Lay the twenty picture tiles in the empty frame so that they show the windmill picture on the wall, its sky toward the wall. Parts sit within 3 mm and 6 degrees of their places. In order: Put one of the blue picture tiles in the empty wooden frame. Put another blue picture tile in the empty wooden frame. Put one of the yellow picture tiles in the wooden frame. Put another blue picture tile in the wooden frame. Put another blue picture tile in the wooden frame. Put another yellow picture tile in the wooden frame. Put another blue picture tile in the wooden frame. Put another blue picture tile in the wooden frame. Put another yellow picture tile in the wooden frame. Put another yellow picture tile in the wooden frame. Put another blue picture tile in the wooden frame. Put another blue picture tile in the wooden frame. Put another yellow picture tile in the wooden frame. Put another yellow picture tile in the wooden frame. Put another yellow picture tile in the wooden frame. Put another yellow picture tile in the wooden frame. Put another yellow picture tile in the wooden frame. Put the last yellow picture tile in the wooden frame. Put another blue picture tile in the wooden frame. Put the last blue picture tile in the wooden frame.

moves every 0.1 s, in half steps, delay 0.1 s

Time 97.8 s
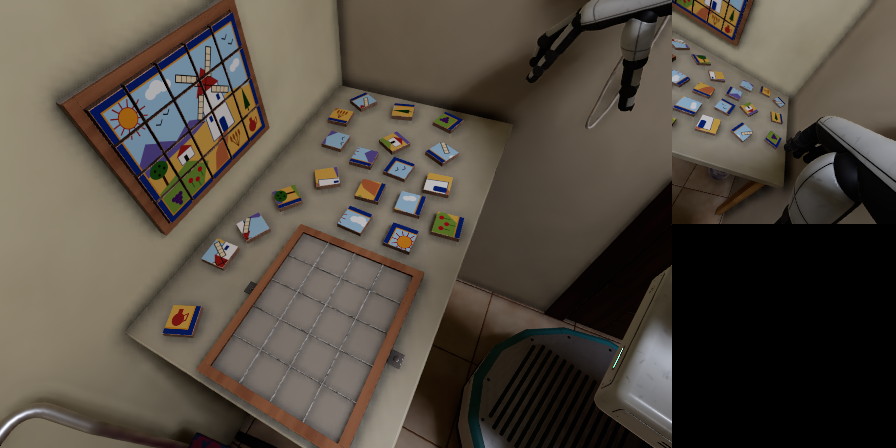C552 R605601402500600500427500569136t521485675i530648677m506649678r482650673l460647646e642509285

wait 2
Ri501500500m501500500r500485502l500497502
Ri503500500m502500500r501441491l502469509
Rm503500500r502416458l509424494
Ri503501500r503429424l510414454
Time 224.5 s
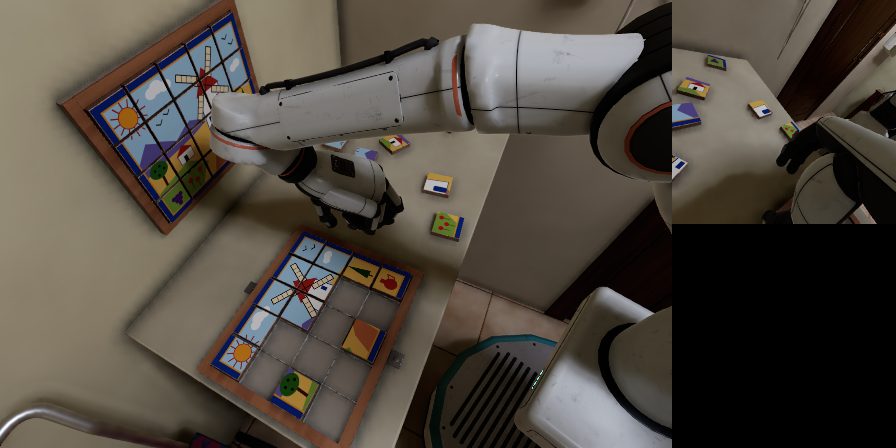C552 R499633359500600506600500509066t521523676i534610678m509610678r486557593l469555585e558541308

R520498595507462498500
R515496601507462501500
R510498604506462502500
R504496608506462502500
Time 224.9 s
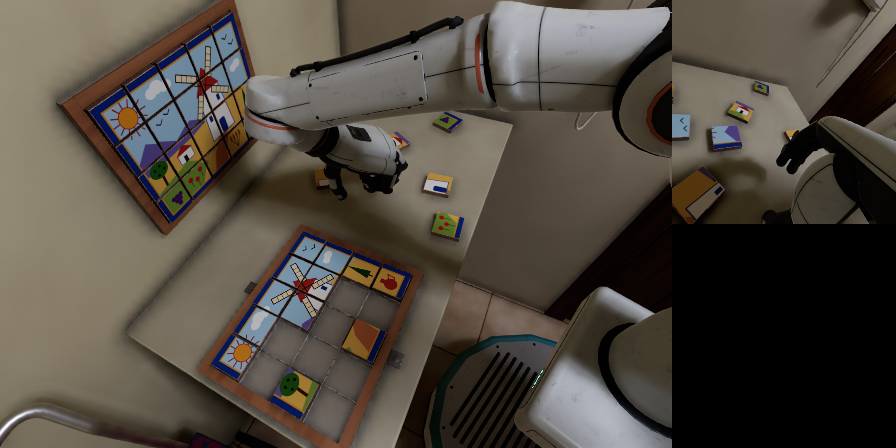C552 R503633380497600509593499538066t521523676i534610678m509610678r486557593l469555585e563539311

R499496608509464502500
R495498610507464504500
R492498610507466504500
R489496608507468504500
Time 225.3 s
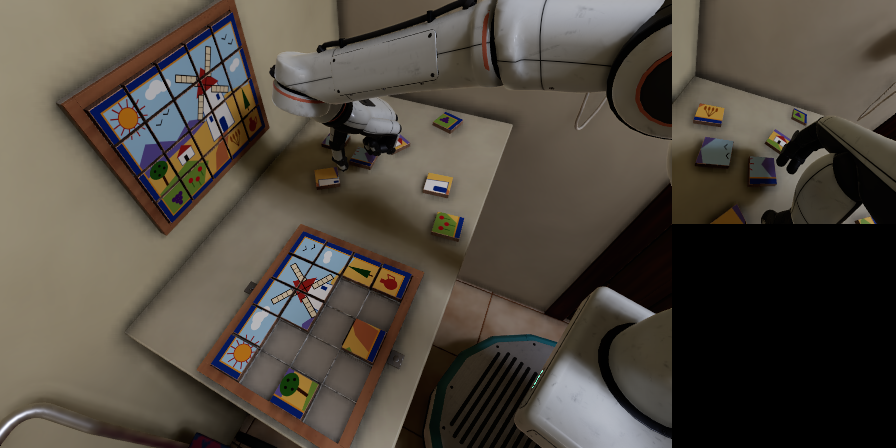C552 R503633404494599511579498561066t521523676i534610678m509610678r486557593l469555585e565539317

R485496609507468504500
R479498610505468504500
R478498609505470504500
R476498607506470505500
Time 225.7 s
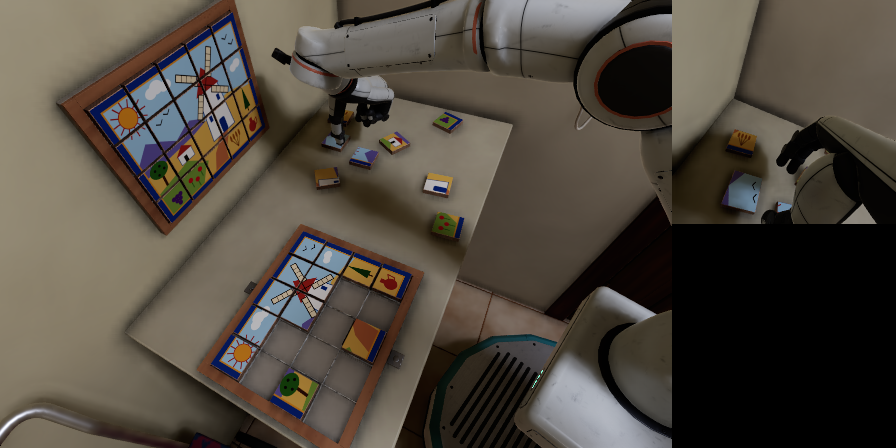C552 R499633425490599511565498576066t521523676i534610678m509610678r486557593l469555585e565544326

R474498603506472505500
R476510592506476505500
R480522577506480505500
R487520554503486505500
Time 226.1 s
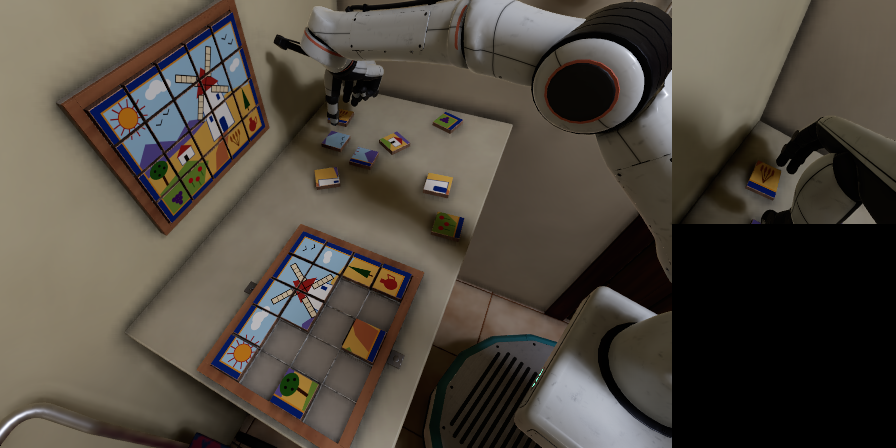C552 R494634447487599510548498588066t521523676i534610678m509611678r486557593l469555585e563553336

R492510532503492505500
R496502515
hold
hold
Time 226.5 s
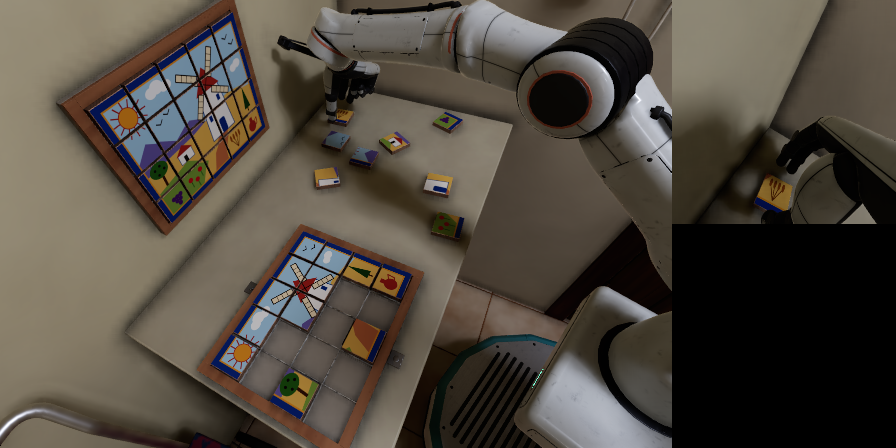C552 R492638455484598510541498591066t521523676i534610678m509611678r486557593l469555585e562559341

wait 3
R501498498
hold
hold
R503514497501498498500
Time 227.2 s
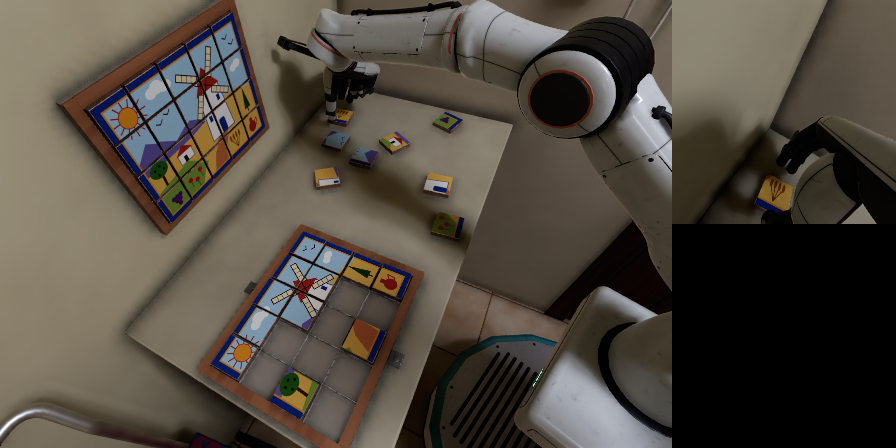C552 R492638455483598511542497591066t521523676i534610678m509611678r486557593l469555585e562558341

R503530497t501504500i500498500m500497500
R501530498500498500500t501506500i500496500m500495500
R501516498i500496500m500495500
R503504500t500504500i500496500m500495500
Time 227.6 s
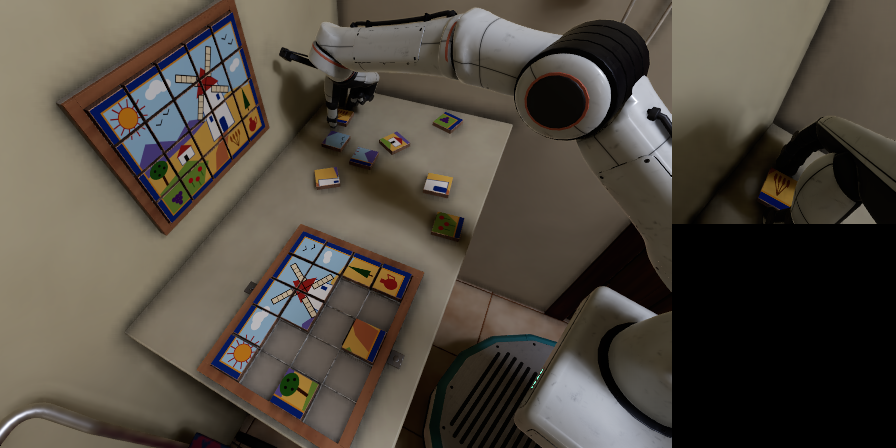C552 R492643455484598511540497592059t521527676i534608678m509607678r486557593l469555585e561559341

Rt500503500i500496500
Rt500501500i500499500m500499500
Rt500508499i500497500m500496499r500500498l501501498
Rt501514498i499494499m500493498r500500496l501501496
R503500497t501516497i499493499m500491498r500500496
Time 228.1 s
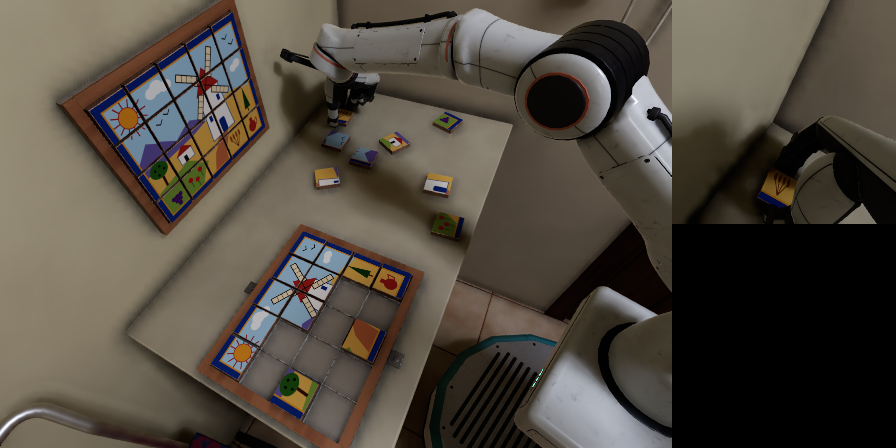C552 R492643455484598511540496592052t522530676i534604678m509604678r486557593l470555584e562559341

R512498492i499493499m500489497r500500496l501501496
R524498486t500512498i500494499m500491498r500500496l501501496
R539498481t500509499i500496500m500493499r500501496
R548498477t500506499i500498500m500495499r500500498
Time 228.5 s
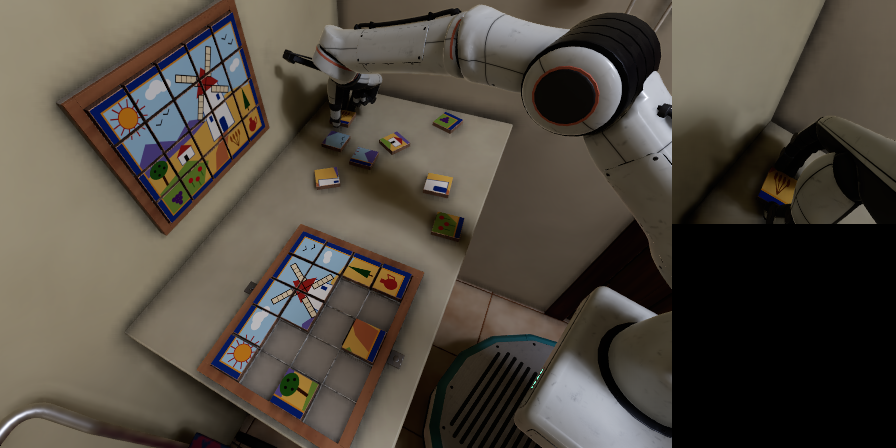C552 R493643454484598511540496592048t522533676i533601677m509603678r486557588l470556580e563556340

R541500479t500502500i499500500m500498500r500500501l500500501
R531500484498500499500t500500499i500501500m500500499r500500502l500500502
R515500494495502493500t500499500i500502500m500501500r500500502
R503500500492502488500t500499500i500502500m500502500
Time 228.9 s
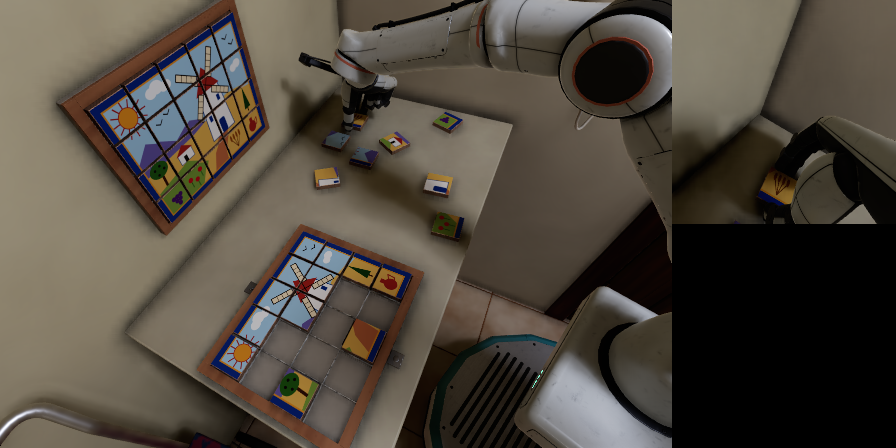C552 R502643449483598511540496592050t522531677i533602678m509603678r486557587l470557579e568548336

R496500502490500484500t500498500i500503500m500503500
R497498500490500484500t500495500i500505500m500505500r500500501l500499501
R499500502492500485500t499494500i500505500r500500503l500500502
R499500502493500486500t499503500i500498500m500496500r499500506l500499505
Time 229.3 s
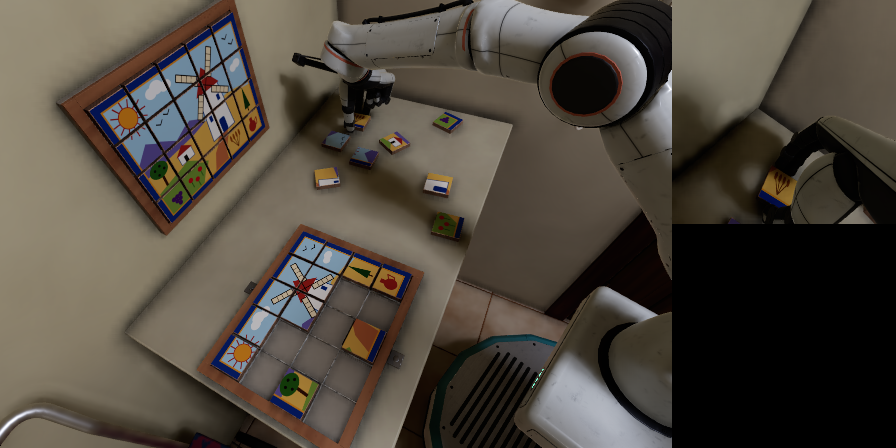C552 R503644449494600504540499591056t522528676i533605678m509607678r486557588l470557580e565554339

R497500500495500491500
R498500499
Rt500505500i500496500m500495500
Rt500499500i500496500m500499500
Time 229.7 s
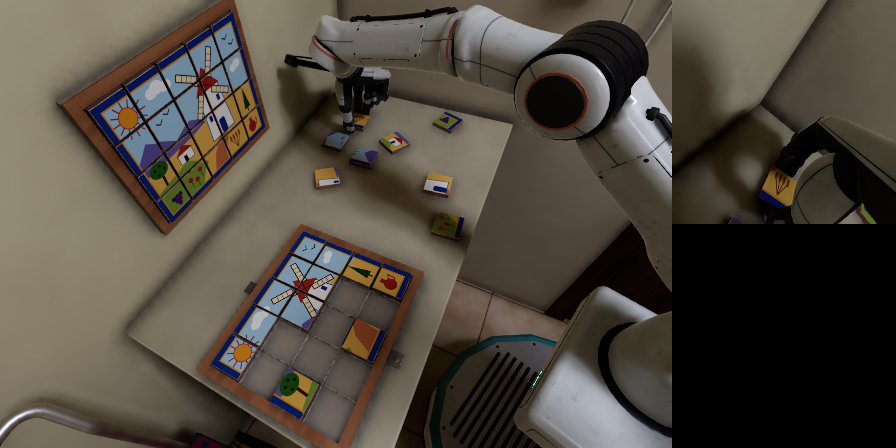C552 R502644449501600500541500591053t521529677i533604678m509604678r486557594l469556584e562559341

Rt500502500i501500500m499498499
Rt501509498i500498499m499496498r500500497l501500498
Rt501517497i499495499m499493498r500500496l501501496
Rt501519497i499493499m500492498r500500496
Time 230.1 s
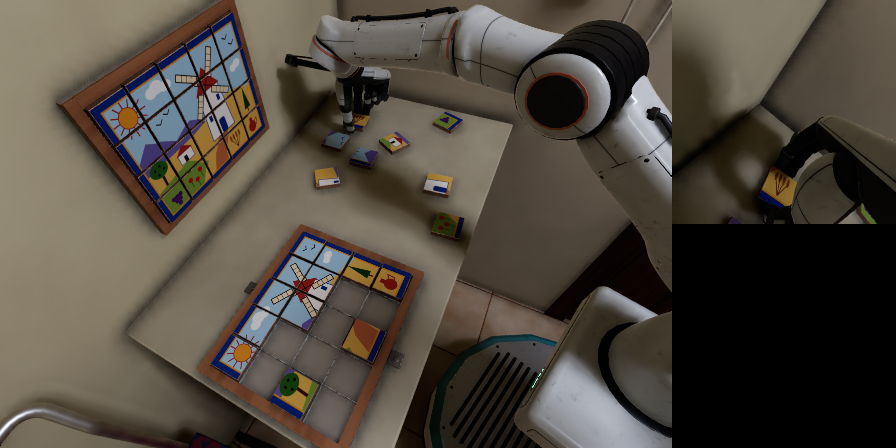C552 R502644449500600500541500591051t521530676i534603678m509602678r486557592l470556584e562559341

Ri499492499r500500496l501501496
R503492500t501517497m500491498r500500496l501501497
R503482500r500501496l501501497
R501468498r500501496l500501497
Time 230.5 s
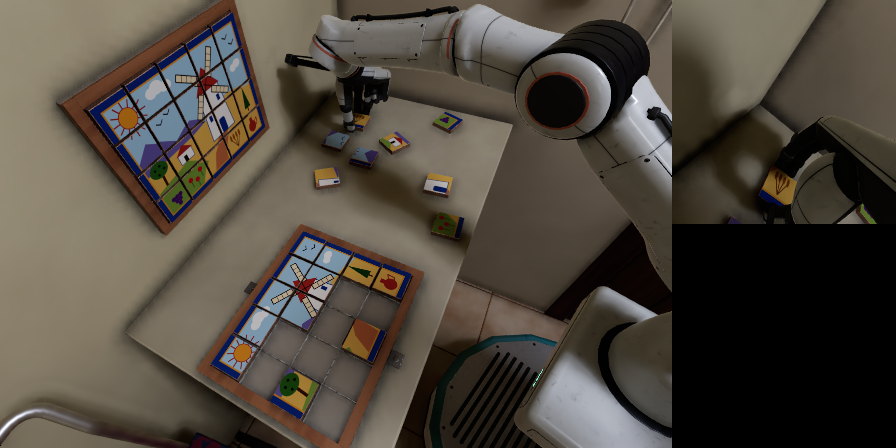C552 R503643449501600500541500591049t521531677i533603678m509602678r486557587l470557579e562559341

R501462496
R501466486500496500500r500501496l500501497
R502474473500490500500
R504474454500486500500r500501497l500501497
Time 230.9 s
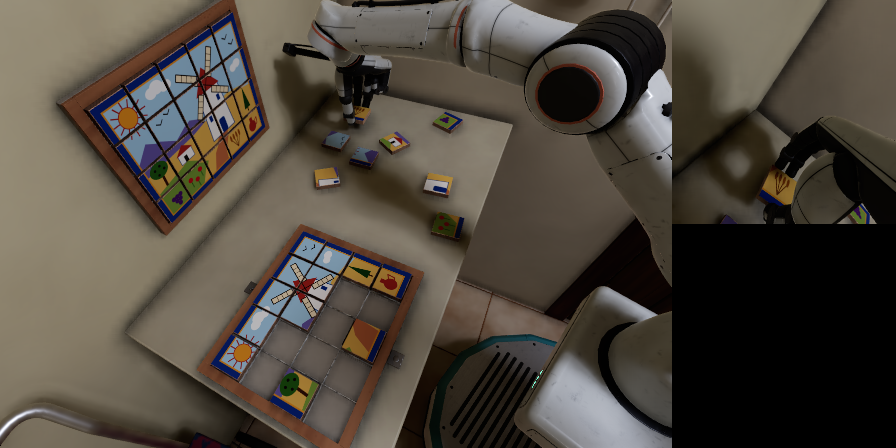C552 R503637447501600500539500592049t521531677i533603678m509602678r486558583l469559575e563556340

R507476438500482500500r500501497
R507484423500476500500
R507494410499472502500r499502499l500500499
R506498401499470502500
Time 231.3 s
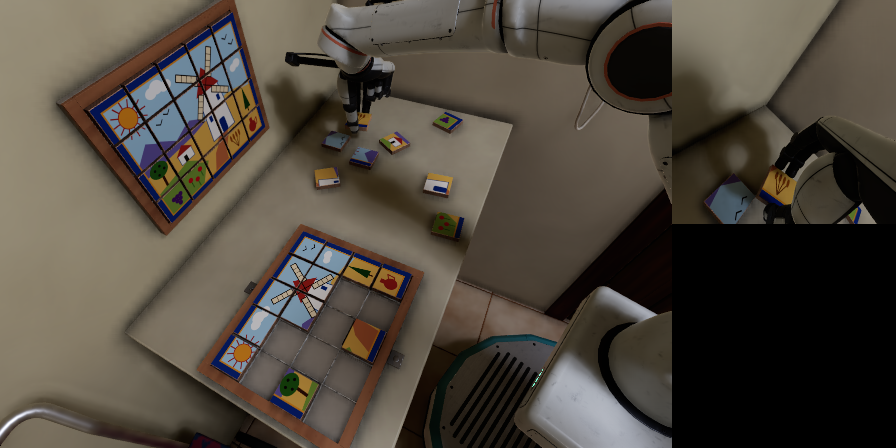C552 R503633432500600501523499597049t521531677i533603678m509602678r486559580l469559573e569543330

R507498397498468499500
R507498394498468499500
R510498394497466500500
R509498395497466500500
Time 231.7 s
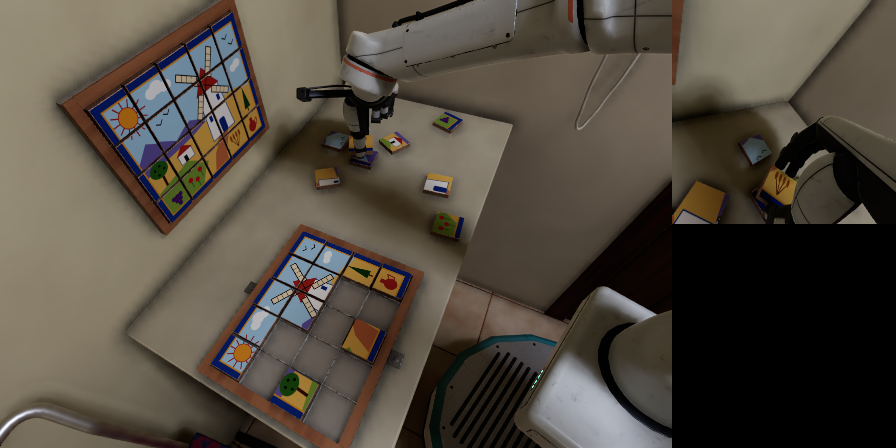C552 R504633410500600501499499600049t521531677i533603678m509602678r485560580l468559572e580530316

R507498397497468500500
R509500395497468500500
R509498395497468500500
R509498395497466500500
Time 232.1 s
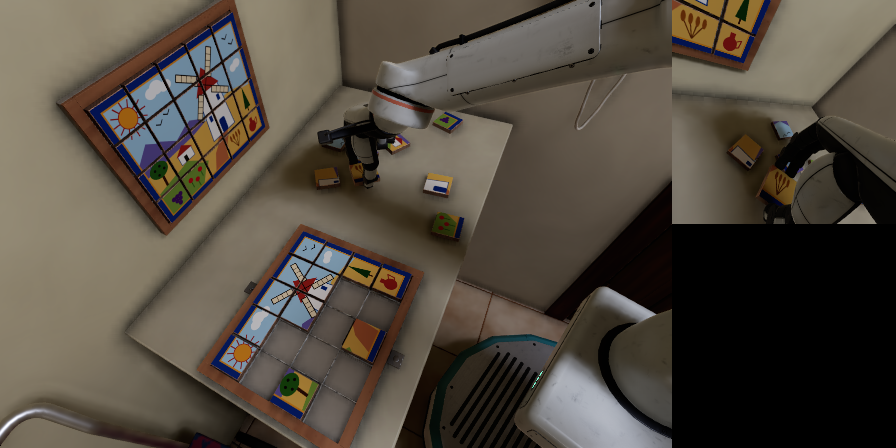C552 R505634387500600502474498596049t521531677i533603678m509602678r485560580l468559572e591523303

R509498395497466500500
R509498395496468499500
R507498394496468499500
R507498394497466500500
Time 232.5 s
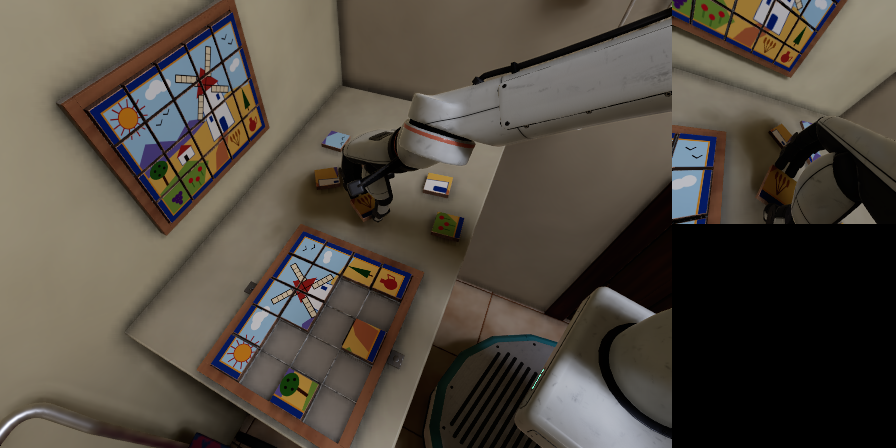C552 R506634364500600501450499587049t521531677i533603678m509602678r485560580l468559572e603520293

R506500396498466499500
R507500397497466497500
R506498396496466499500
R506498396496468499500
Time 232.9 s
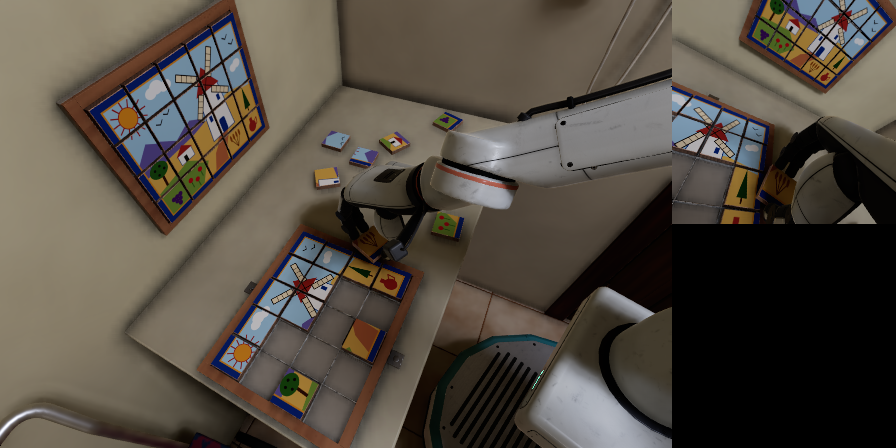C552 R507634341500600502430499571049t521531677i533603678m509602678r485561580l468559572e615519286

R506500399497468500500
R506506409497470500500t500517497r500501499
R504510423496476499500
R502510447496484499500
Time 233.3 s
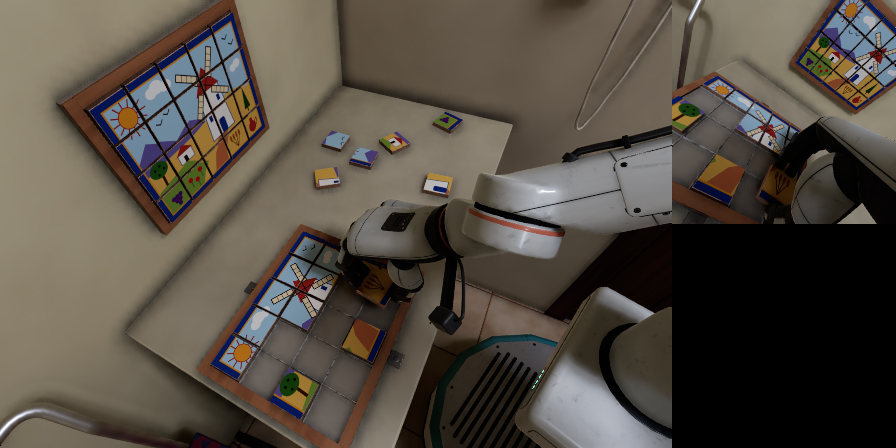C552 R508634322500600502417499555049t521531677i533603678m509602678r485561580l468559572e625520284

R500508469496490499500
R500506487496494499500
hold
R500498500
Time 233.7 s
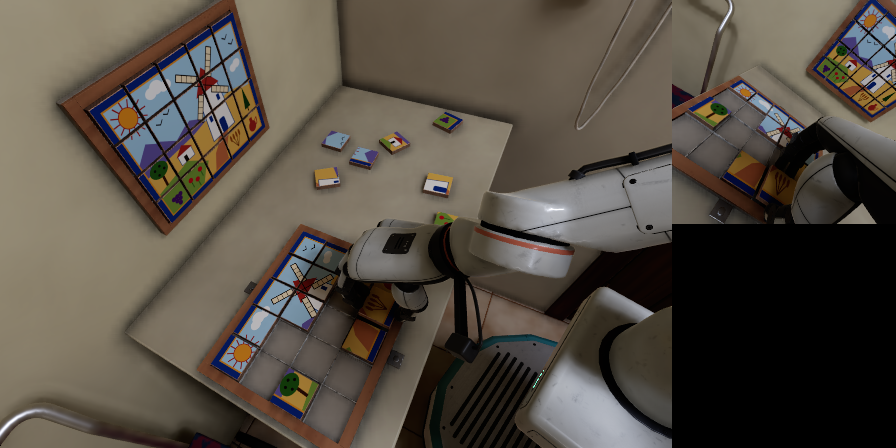C552 R508637314500600501412500547049t521531677i533602678m509602678r486561579l468559572e626520284

hold
R499500502
R493510505498498493500
R491520508496498486500t500513497i499494499m500494498
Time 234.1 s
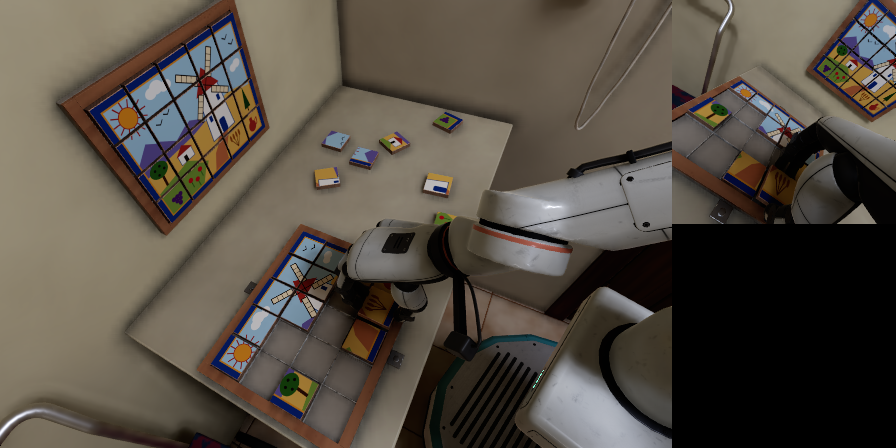C552 R508637314501600500412501547049t521531677i533602678m509602678r486561579l468559572e626520284

R494520508495498488500t500504500i500498500m500498500
R499516504496500492500t500499500i500501500m500501500
Rt500499500i500501500m500501500
Rt500499500i500502500m500502500
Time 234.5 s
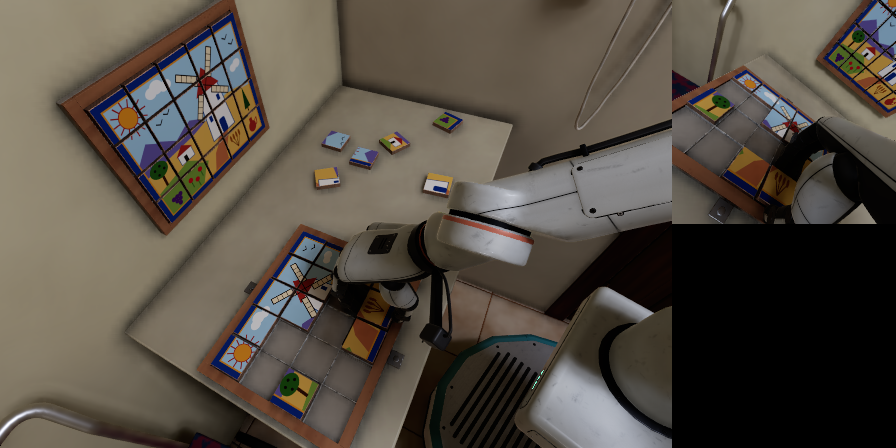C552 R507641315510599497412510546052t520530677i533603678m509603678r486561579l468559572e618519286

Rt500496500i500504500m500503500r500499501l500499501
Ri500503500m500503500r500498506l501498505
Rt501497500r500498505l501498504
Rr500498509l501498508
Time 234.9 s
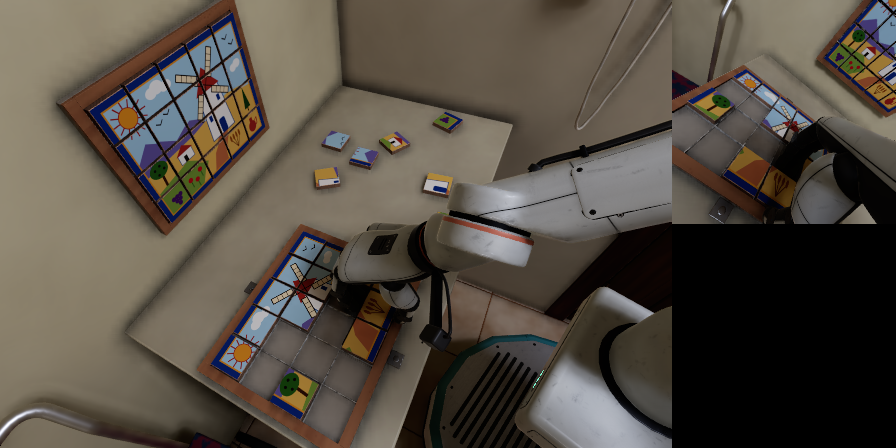C552 R507641315509600497412510546058t520527677i533606678m509606678r486559583l469558575e617519286

Rr500500506l501499505
Rr500500505l500500504
R502500501r500500503l501500502
Rl501500502
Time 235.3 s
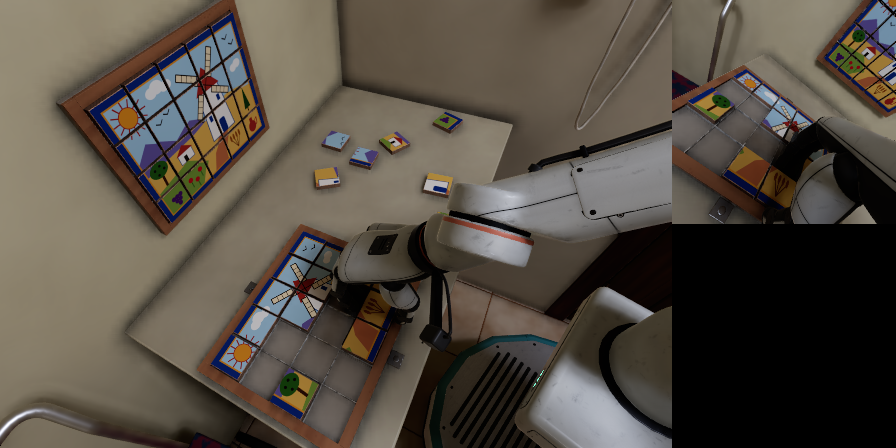C552 R507641315509600497412510546059t521526677i533606678m509606678r486559590l469556581e617519286

Rr500499502l501500502
Rr500499502l500500502
Rl500499502
hold
R502490501500500503500t500496500i500505500m500504500
R503472500502500507500i501506500l501500500
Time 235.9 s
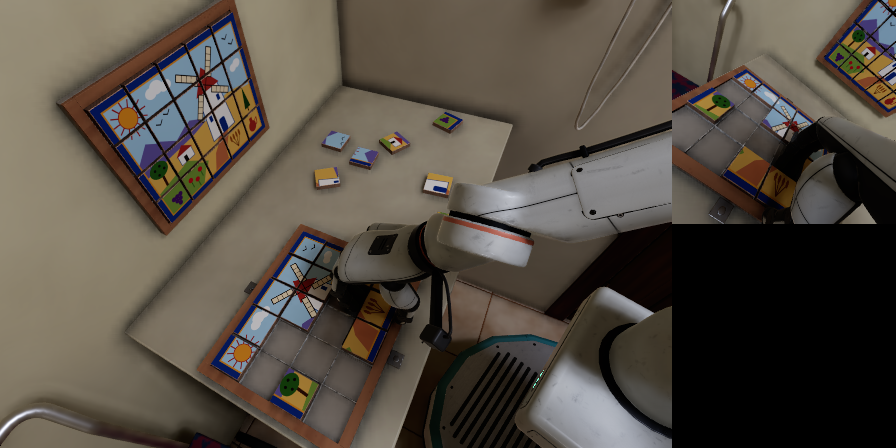C552 R507641315509600497412510546059t521526677i533606678m509606678r486557593l469555585e617519286

R506462505507504511500i500504500
R513470516507508511500
R517484530504516508500i500499500
R523490545502524504500
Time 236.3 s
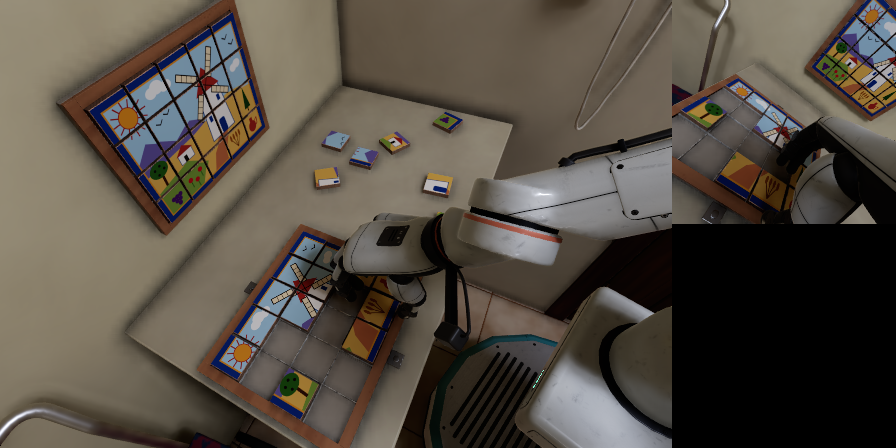C552 R508635316502600500413502549067t521522677i534612678m509610678r486557593l470555585e625520284

R527494556502532501500
R531498562500536500500
R533498566501536498500
R535498568501538498500
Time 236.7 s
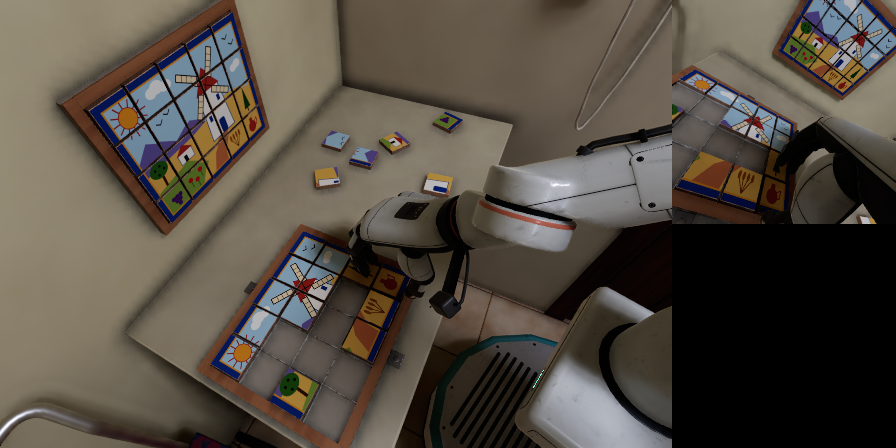C552 R513634327500600500426500567067t521522677i534611678m509610678r486557593l470555585e628520283

R533500569501538498500
R533500569501538498500
R533500569501538498500
R535498568501538498500
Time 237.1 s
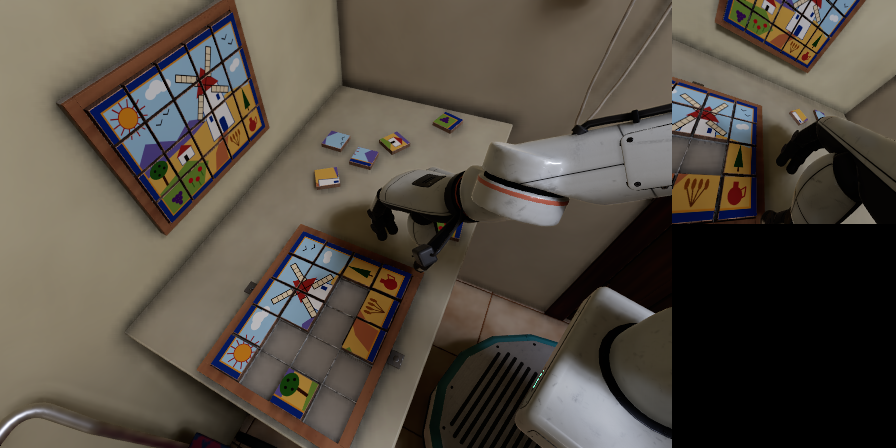C552 R520634340500600500445500583067t521522677i534611678m509610678r486557593l470555585e626520282

R535500568501538498500
R533500569503540500500
R532500568504538498500
R535500568503538497500
